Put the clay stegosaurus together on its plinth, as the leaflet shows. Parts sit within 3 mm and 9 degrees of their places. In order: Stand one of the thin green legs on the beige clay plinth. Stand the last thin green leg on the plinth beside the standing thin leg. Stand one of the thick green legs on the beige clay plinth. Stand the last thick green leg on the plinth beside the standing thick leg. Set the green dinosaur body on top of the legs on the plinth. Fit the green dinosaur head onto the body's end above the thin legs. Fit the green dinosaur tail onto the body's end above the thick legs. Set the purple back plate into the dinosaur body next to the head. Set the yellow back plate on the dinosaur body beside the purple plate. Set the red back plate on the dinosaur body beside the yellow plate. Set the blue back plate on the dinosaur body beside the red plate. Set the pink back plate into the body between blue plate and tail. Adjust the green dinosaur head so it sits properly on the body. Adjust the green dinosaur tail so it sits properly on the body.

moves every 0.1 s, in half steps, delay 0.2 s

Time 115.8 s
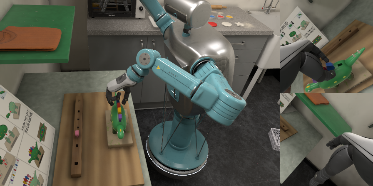C539 R480594517500600500403500475096t515488623i521606624m504606625e506583586 L492644406503600502598497521017t515476624i515431626m507457572e575609371

L479434487
L459448476498500502500
L435490462
L420528453498498502500e458498512
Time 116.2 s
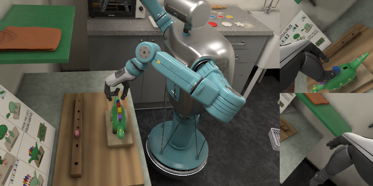C539 R480594517500600500403500475096t515488623i521606624m504606625e506583586 L490635405503600502598497521017t515476624i515430626m506457574e573606372

L418546449e454504512
L420550451e452510512
L420554451498498502500e446516514
L424558453e448522514
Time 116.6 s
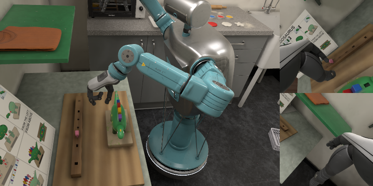C539 R480594517500600500403500475096t515488623i521606624m504606625e506582586 L475637396502600501598498522017t515476624i515430626m506456574e564605375

L432562459e450526514
L451558470498500504500e466522509
L475550485
L492534496
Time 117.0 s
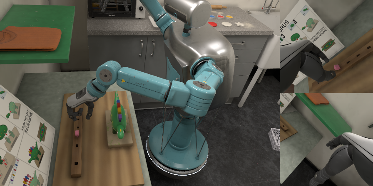C539 R480594517500600500403500475096t515488623i521606624m504606625e506583586 L459649387502600501597498523017t515476624i515430626m506456574e553609378

hold
L500504500
hold
hold
